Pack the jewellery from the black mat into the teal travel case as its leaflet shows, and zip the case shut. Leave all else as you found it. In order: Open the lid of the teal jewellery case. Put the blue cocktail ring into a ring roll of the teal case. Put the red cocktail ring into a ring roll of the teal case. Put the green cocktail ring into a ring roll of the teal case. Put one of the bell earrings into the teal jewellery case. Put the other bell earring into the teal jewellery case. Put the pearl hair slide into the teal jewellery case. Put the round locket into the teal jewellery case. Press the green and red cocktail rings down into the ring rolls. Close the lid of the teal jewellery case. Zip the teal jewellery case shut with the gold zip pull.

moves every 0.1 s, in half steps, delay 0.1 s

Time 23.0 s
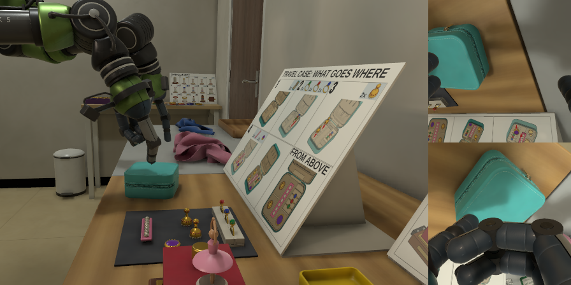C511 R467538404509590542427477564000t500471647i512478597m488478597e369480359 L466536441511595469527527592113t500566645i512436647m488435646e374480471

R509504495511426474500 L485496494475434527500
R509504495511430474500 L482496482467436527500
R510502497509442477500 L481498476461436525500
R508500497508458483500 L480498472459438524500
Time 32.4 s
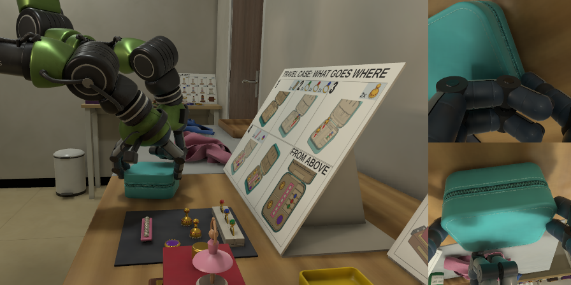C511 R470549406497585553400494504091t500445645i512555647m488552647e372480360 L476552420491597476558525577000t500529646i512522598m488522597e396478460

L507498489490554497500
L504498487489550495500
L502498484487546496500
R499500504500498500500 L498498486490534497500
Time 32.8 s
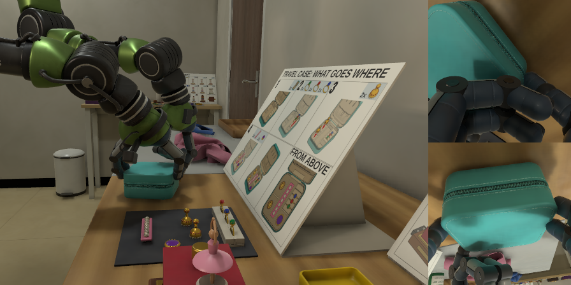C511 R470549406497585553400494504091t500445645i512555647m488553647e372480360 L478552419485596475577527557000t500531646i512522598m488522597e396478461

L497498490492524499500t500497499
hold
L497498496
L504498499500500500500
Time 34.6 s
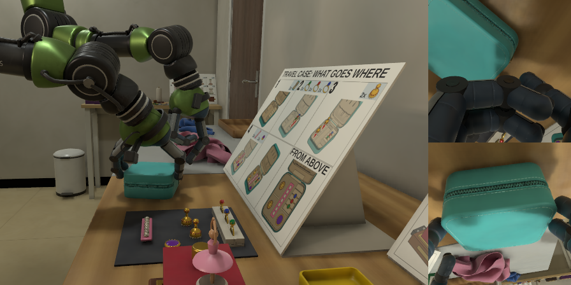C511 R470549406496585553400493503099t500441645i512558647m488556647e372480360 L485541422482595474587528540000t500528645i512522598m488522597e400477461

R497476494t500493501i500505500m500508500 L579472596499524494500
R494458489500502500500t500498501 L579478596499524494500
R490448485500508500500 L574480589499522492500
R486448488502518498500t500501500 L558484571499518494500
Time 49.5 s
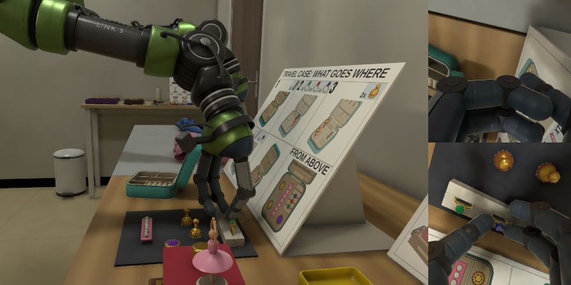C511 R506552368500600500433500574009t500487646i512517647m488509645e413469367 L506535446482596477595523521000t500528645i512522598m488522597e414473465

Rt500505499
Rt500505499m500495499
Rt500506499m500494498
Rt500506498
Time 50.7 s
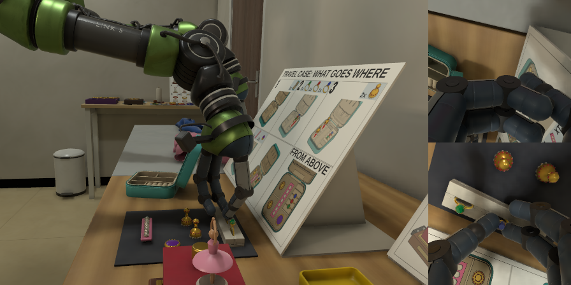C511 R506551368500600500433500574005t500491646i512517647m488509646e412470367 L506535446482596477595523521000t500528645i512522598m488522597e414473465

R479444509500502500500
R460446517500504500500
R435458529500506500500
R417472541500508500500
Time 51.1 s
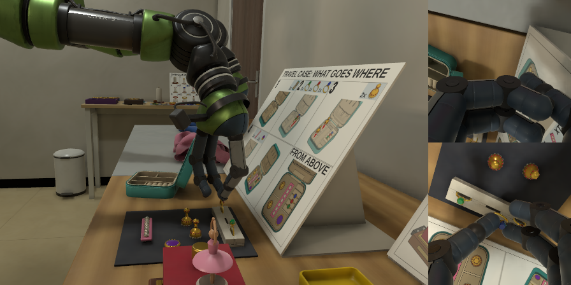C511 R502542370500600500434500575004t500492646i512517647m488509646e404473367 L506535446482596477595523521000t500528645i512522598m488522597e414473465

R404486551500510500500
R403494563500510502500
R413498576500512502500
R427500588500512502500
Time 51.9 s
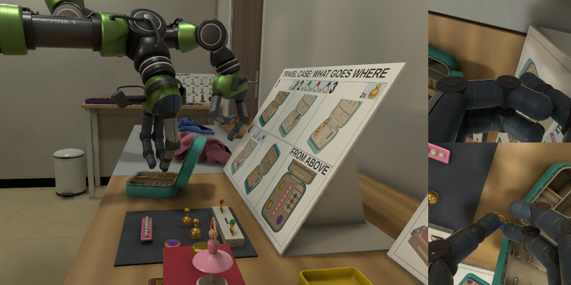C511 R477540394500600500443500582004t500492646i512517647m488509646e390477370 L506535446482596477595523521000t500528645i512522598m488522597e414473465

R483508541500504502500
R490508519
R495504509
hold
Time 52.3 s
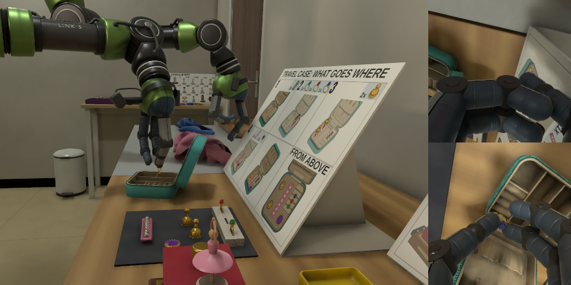C511 R474542404500600499445500584004t500492646i512517647m488509646e391476373 L506535446482596477595523521000t500528645i512522598m488522597e414473465

hold
hold
R500506500
R503516504502502500500
R503526504
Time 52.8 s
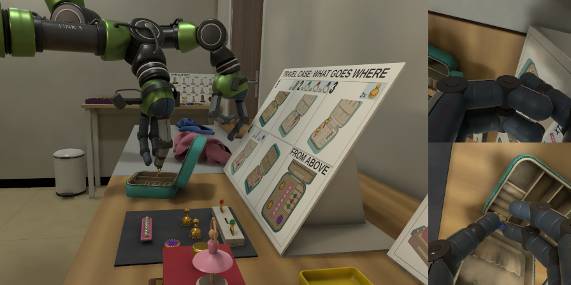C511 R474543404500600500445500584004t500492646i512517647m488509646e392476373 L506535446482596477595523521000t500528645i512522598m488522597e414473465

R503532504
R500530502
R500524500
R498516500
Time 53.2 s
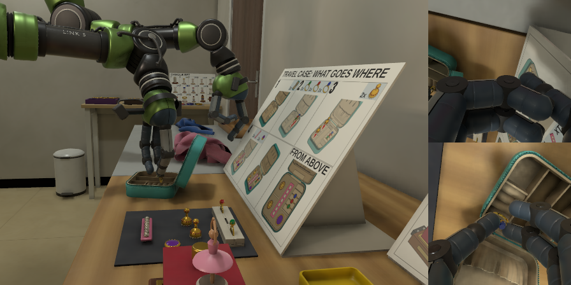C511 R475548405500600500446499584004t500492646i512517647m488509646e393476374 L506535446482596477595523521000t500528645i512522598m488522597e414473465

R498510500
hold
hold
hold
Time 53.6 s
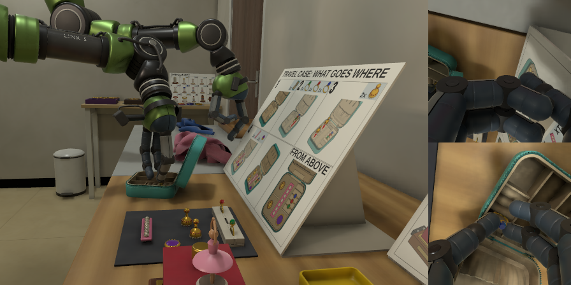C511 R475550405500600500446499584004t500492646i512517647m488509646e394476374 L506535446482596477595523521000t500528645i512522598m488522597e414473465

Rt500499500m500495498
Rt500499500m500498499
Ri500501500m500501500
Rt500499500i500503500m500503500
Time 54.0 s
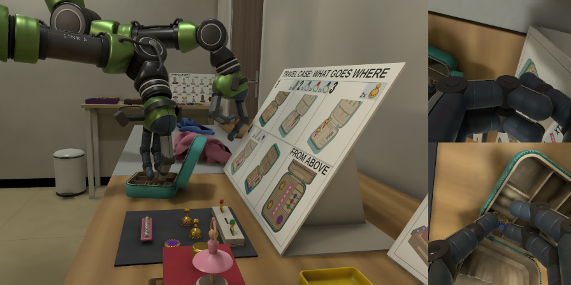C511 R475550405500600501446499584006t500490646i512517647m488509646e394476374 L506535446482596477595523521000t500528645i512522598m488522597e414473465

Rt500498499i500504500m500504500
Ri500501500
Rt500498500i500498500
Rt500496500i500495500
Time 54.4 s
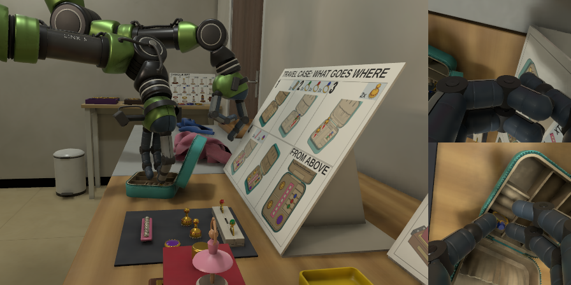C511 R475550405500600501446499584011t500488645i512520647m488513646e394476374 L506535446482596477595523521000t500528645i512522598m488522597e414473465

R498498498i500495500m500501501
R498492498
R498488498
R498482498
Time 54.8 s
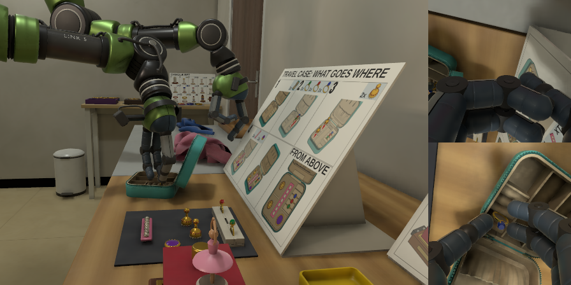C511 R475549405500600501446499584013t500485646i512515647m488514647e393476374 L506535446482596477595523521000t500528645i512522598m488522597e414473465

R498478500
R495478511
R492484519
R491490523
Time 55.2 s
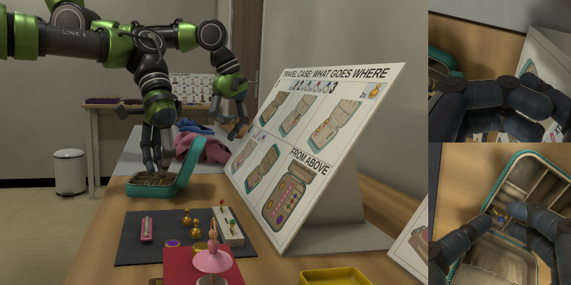C511 R475547405500600501446499584013t500484646i512515647m488514647e393476374 L506535446482596477595523521000t500528645i512522598m488522597e414473465

R492494519
R496496513
hold
hold
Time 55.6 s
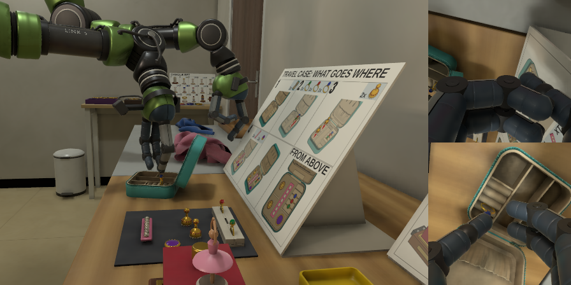C511 R474545409500600500446500584013t500484646i512515647m488514647e393476376 L506535446482596477595523521000t500528645i512522598m488522597e414473465

hold
R498500500
R498502500
R498504500
R498506500
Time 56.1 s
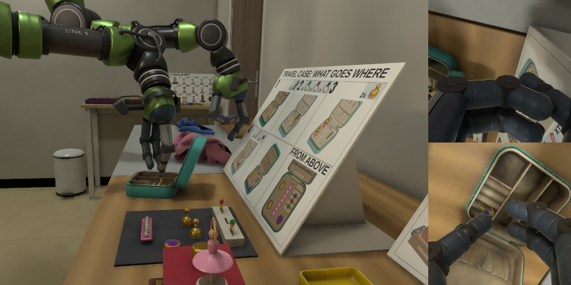C511 R474546409500600501446499584013t500484646i512515647m488514647e394475376 L506535446482596477595523521000t500528645i512522598m488522597e414473465

R498510500
R498512498
R498512498
R498510498
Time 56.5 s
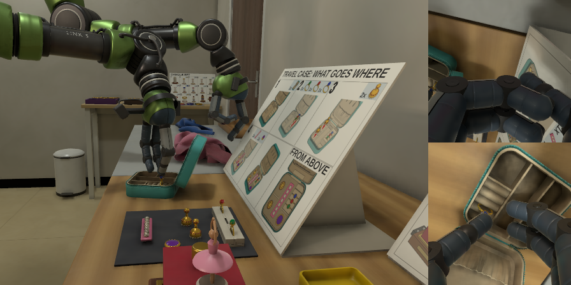C511 R474547409500600501446499584013t500484646i512515647m488514647e394475376 L506535446482596477595523521000t500528645i512522598m488522597e414473465

R498510498
R498510498
R498508500
R498506500
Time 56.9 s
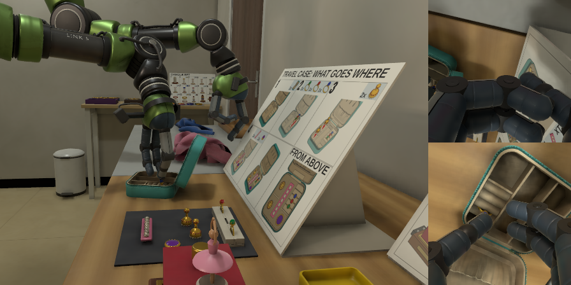C511 R474550409500600500446499584012t500485646i512515647m488514647e394475376 L506535446482596477595523521000t500528645i512522598m488522597e414473465

hold
hold
R496492499t500496500i500503500m500503500
R497480496t500495500
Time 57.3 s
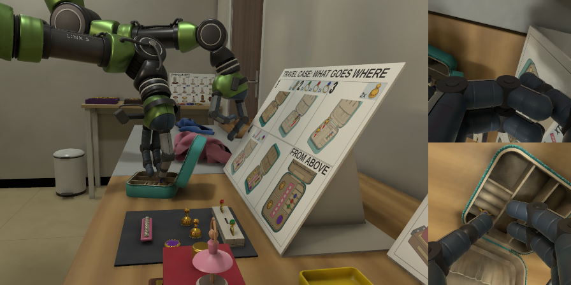C511 R474550409500600500446500584013t500484645i512515647m488514647e394475376 L506535446482596477595523521000t500528645i512522598m488522597e414473465

R500466484t500496500m500503500
R504458469500498500500t500499500
R508460442498494500500
R516468421498492500500
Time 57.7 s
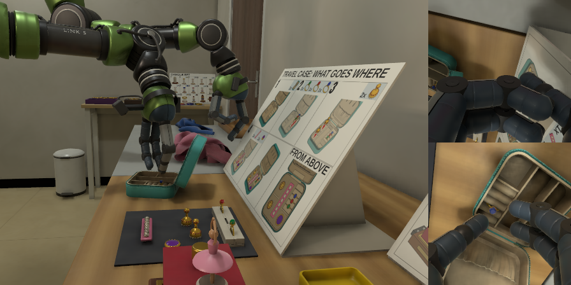C511 R474543405500600500445500583019t500481645i512517647m488517647e392476374 L506535446482596477595523521000t500528645i512522598m488522597e414473465

R526480406500490500500
R537486402500490498500
R557492412500488498500
R575492427498488498500
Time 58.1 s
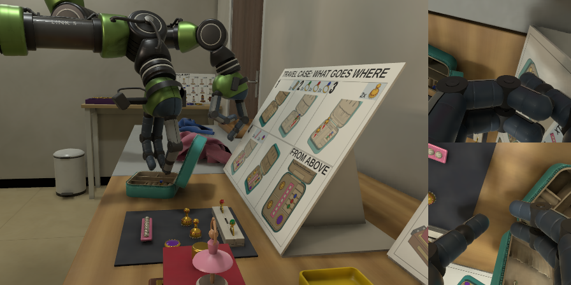C511 R480541389500600500440499580019t500481645i512518647m488517647e391477369 L506535446482596477595523521000t500528645i512522598m488522597e414473465

R594492445498488498500
R599494459498490500500
R593498470500492498500
R577502476500494498500
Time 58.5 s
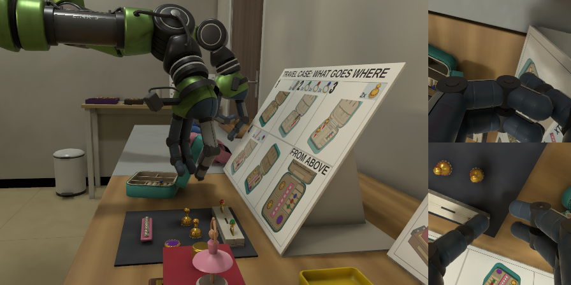C511 R497540380499600500435500576019t500481645i512518647m488517647e403473370 L506535446482596477595523521000t500528645i512522598m488522597e414473465

R552504483500496498500
R529504490
R512504496
R502502498
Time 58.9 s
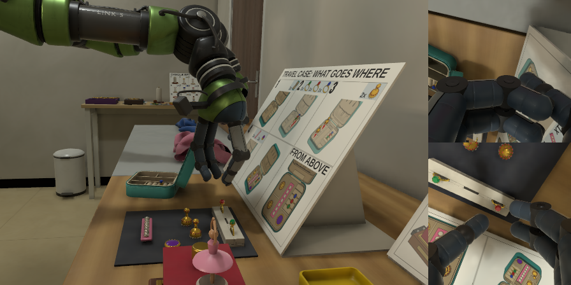C511 R504541378500600500433500575019t500481645i512518647m488517647e410470370 L506535446482596477595523521000t500528645i512522598m488522597e413473465

hold
hold
R498514498500498500500
R498530498
R498546498
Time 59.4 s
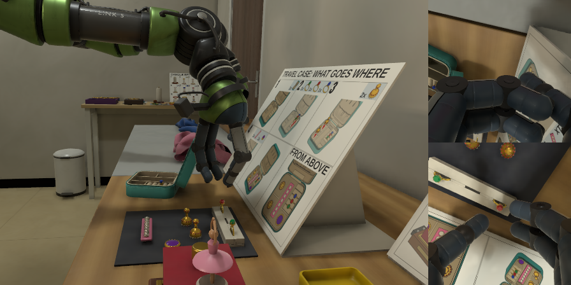C511 R505542378500600500433500574019t500481645i512518647m488517647e410470370 L506535446482596477595523521000t500528645i512522598m488522597e414473465

R498552498
R498544498
R498530498
R498514500502498498500
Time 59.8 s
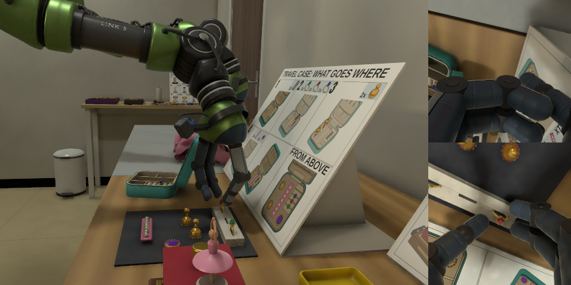C511 R504550378500600499433500574019t500481645i512518647m488517647e412469371 L506535446482596477595523521000t500528645i512522598m488522597e414473465

hold
hold
R498498500500500500500
hold
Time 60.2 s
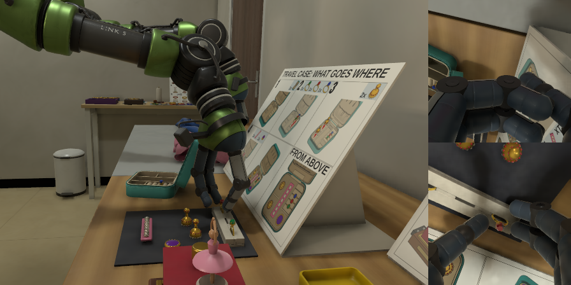C511 R505552378500600500432500573019t500481645i512518647m488517647e412469370 L506535446482596477595523521000t500528645i512522598m488522597e414473465

hold
hold
Rt500503501m500494499
hold
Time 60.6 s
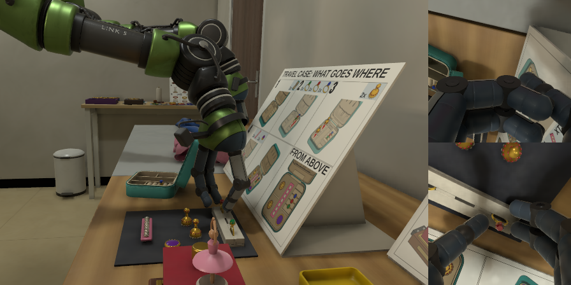C511 R505552378500600500432500574018t500482645i512518647m488517647e413469371 L506535446482596477595523521000t500528645i512522598m488522597e414473465

Rt500503501
Rt500504500m500494498
R498498498t500505500m500494498
Rt500505499
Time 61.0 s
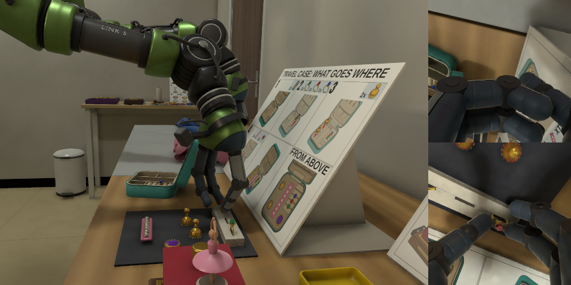C511 R505552378500600500432500574011t500485646i512518647m488510645e413469371 L506535446482596477595523521000t500528645i512522598m488522597e414473465

Rt500505499m500495499
Rt500506499m500495499
Rt500506499
Rt500506499m500494498
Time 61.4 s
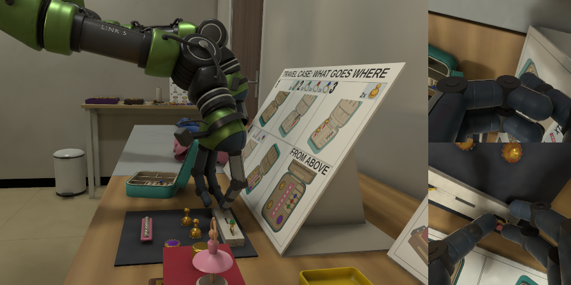C511 R505552378500600500432500574006t500489646i512518647m488508645e413469370 L506535446482596477595523521000t500528645i512522598m488522597e414473465

Rt500507497
Rt500508496
Rt500507497
hold
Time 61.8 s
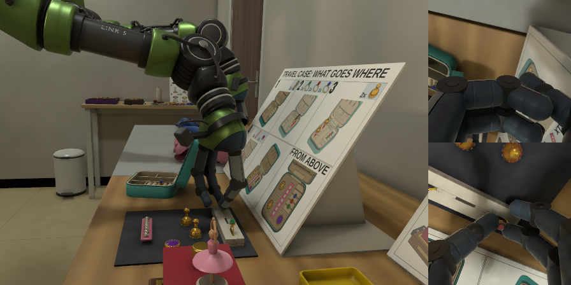C511 R505552378500600500432500574005t500491646i512518647m488509646e413469370 L506535446482596477595523521000t500528645i512522598m488522597e414473465

hold
R498494500
R496484501
R496468501
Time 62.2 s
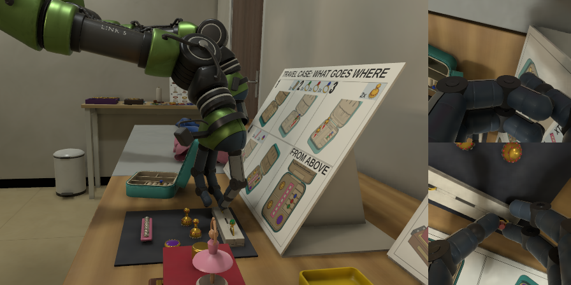C511 R504552378500600500432500574005t500491646i512518647m488509646e412469370 L506535446482596477595523521000t500528645i512522598m488522597e414473465

R486452504500502500500
R473442508
R448446517500506500500
R421460527500508500500
